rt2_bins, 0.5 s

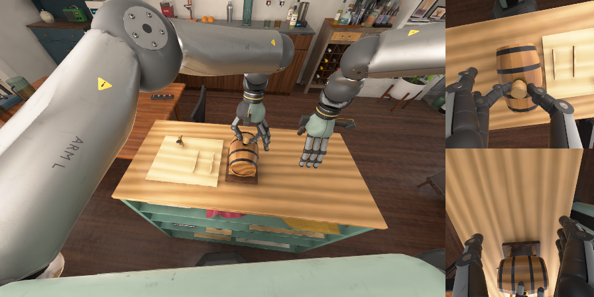R 479 -322 174, 0 0 -100, -99 17 0, 126, tips 0 -75 145, 23 74 147, 0 74 147, -23 74 147. L 519 -115 187, -19 5 -98, 39 92 -3, 19, tips 0 20 144, 23 -78 145, 0 -17 146, -23 -78 145. Base. Camera 132 -7 607, 63 -4 -77, -6 -100 0

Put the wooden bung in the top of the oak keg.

0 128 129 128 128 128 128 0 128 128 128 128 128 128 128 128 128 128 128 128 127 131 125 103 88 135 245 128 128 128 128 128 128 128 128 128 128 128 128 128 128 128
